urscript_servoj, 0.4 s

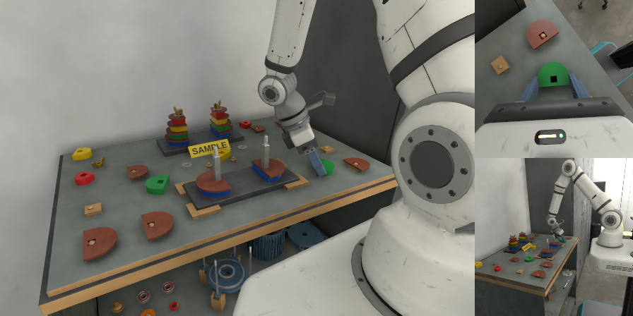R joints 11 36 124 -45 41 -29, 419 -178 29, -27 -42 -87, -84 55 0, 60. Torso joints 507. Base. Camera -33 296 372, 78 -42 -46, -48 -88 -1
servoj([0.1987, 0.6314, 2.1629, -0.7790, 0.7212, -0.5018])
rq_move(117)
set_torso([0.507])
set_base([0.000, 0.000, 0.0000])

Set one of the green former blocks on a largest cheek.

servoj([0.1967, 0.6138, 2.1664, -0.7662, 0.7316, -0.5164])
rq_move(141)
